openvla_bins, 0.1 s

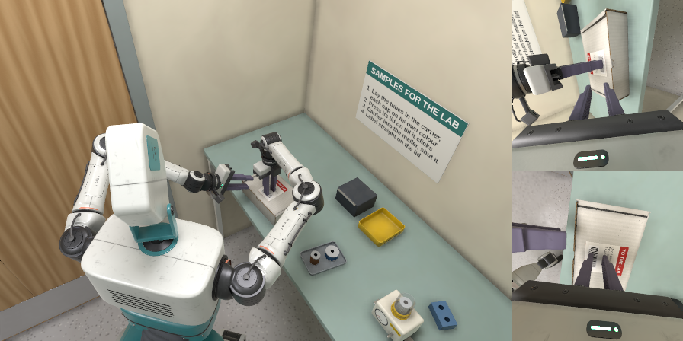R 55 79 1488, 1 70 71, 82 -42 40, 22. L -34 46 1451, 69 3 72, -43 82 38, 30. Base. Camera 1196, 0 -70 -71

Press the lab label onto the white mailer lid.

128 128 128 128 128 128 44 128 128 128 128 128 128 60 128 128 128
